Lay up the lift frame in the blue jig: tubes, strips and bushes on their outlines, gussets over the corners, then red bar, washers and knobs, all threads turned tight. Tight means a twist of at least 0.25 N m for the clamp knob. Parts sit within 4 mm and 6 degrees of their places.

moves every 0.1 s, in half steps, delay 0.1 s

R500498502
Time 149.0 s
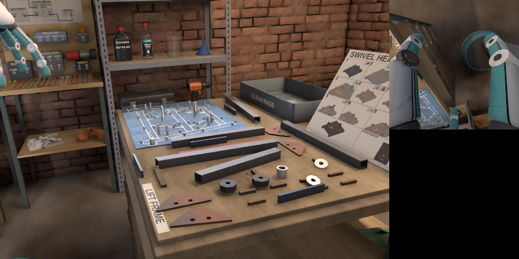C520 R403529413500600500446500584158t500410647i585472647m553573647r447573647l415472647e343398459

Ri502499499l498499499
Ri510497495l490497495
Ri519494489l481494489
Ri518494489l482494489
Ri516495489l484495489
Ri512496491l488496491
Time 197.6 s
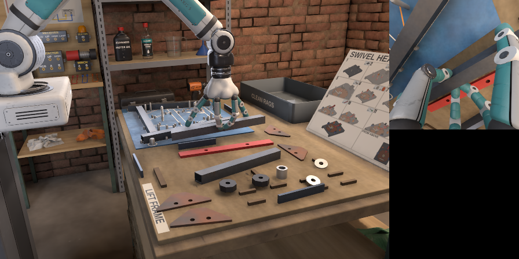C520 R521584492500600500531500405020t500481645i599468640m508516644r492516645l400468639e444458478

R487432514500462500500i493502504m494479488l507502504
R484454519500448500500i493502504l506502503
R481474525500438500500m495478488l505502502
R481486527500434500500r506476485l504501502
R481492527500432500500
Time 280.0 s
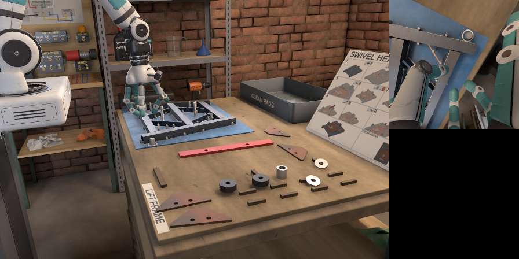C520 R460577507504600493403506522040t500472646i612463630m517523646r483523647l387463629e401436478

R530480471502528498500
R549482456502544498500
R563488445502554498500
R571494438502562498500
R572496434500564498500
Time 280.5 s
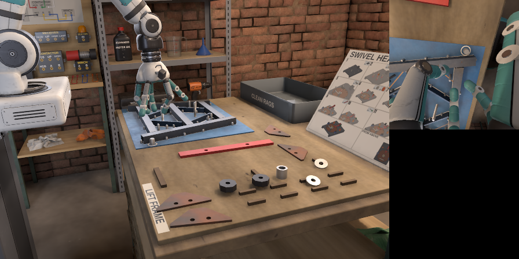C520 R472574497503600494417506556040t500472646i612463630m517523646r483523647l387463629e404437476

R574498433500566498500
R576498433501568496500
R576498433499568496500
R576498433499566496500
R574498433498566498500
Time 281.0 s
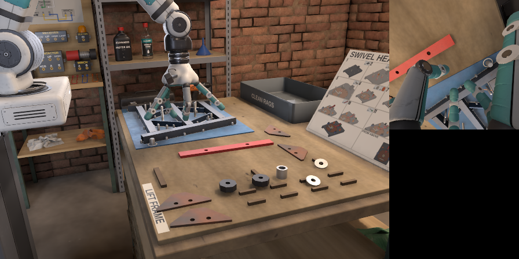C520 R495574477500600493475506596040t500472646i612463630m517523646r483523647l387463629e421442472

R574498433498566498500
R576498433499568496500
R574498433499568496500
R574498433498566498500
R576498433498566498500
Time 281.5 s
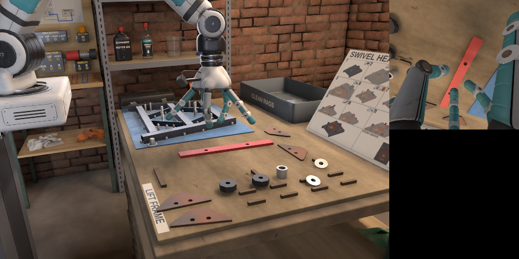C520 R517574458497600493538507592040t500472646i612463630m517523646r483523647l387463629e436451465

R576498433497568495500
R574498435497568495500
R574500435496566497500
R574502435496566497500
R571508436497564495500
